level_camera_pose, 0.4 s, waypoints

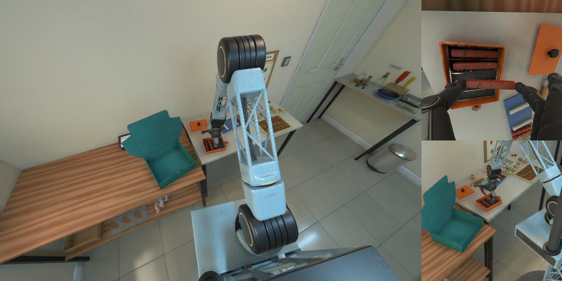R 21 837 732, -7 95 29, -25 -30 92, 103, tips 0 -66 176, 30 117 164, 0 60 178, -30 120 162. Camera 918, 0 77 64, 100 0 0
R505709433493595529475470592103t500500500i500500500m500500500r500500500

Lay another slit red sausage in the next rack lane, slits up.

R505716434493595529475470592088t500503500i500499500m500495500
